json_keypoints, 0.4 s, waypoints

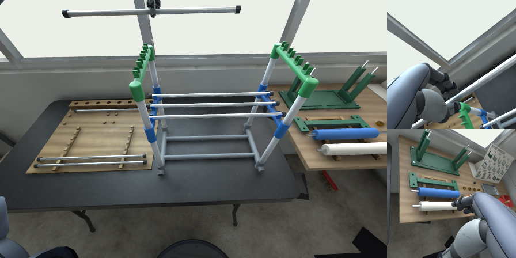R 381 -440 343, 0 0 -100, 88 -48 0, 96, tips 15 -12 123, 21 106 124, 4 106 125, -13 107 122, -28 104 102. L 610 157 502, -1 0 -100, -99 -13 1, 6, tips 15 -36 124, 23 -58 125, 6 -58 125, -10 -42 56, -22 -42 51. Base. Head 6 49. Camera 128 7 610, 66 6 -75, 10 -100 0
{"right": {"points": [381.0, -440.1, 463.1, 329.9, -412.0, 343.3, 431.5, -467.9, 343.0], "thumb": [14.9, -12.0, 123.1], "index": [21.1, 105.6, 124.2], "middle": [4.0, 106.3, 125.3], "ring": [-12.5, 106.7, 121.6], "little": [-28.1, 104.4, 102.2]}, "left": {"points": [610.8, 156.3, 622.4, 596.9, 154.9, 502.5, 623.1, 158.4, 502.3], "thumb": [15.2, -36.3, 124.2], "index": [23.4, -57.9, 124.8], "middle": [6.2, -57.6, 125.0], "ring": [-10.4, -42.3, 55.9], "little": [-21.9, -41.6, 50.7]}, "base": [0.0, 0.0, 0.000], "head": [0.098, 0.851]}

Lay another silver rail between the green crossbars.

{"right": {"points": [380.9, -440.2, 463.2, 329.7, -412.0, 343.4, 431.4, -467.9, 343.0]}, "left": {"points": [614.0, 9.2, 595.6, 604.4, 8.4, 475.5, 624.3, 11.1, 475.6], "thumb": [17.2, -54.6, 117.6], "index": [21.9, -49.4, 121.5], "middle": [5.6, -48.8, 121.0], "ring": [-10.6, -42.6, 55.7], "little": [-21.2, -40.8, 51.3]}, "head": [0.100, 0.850]}
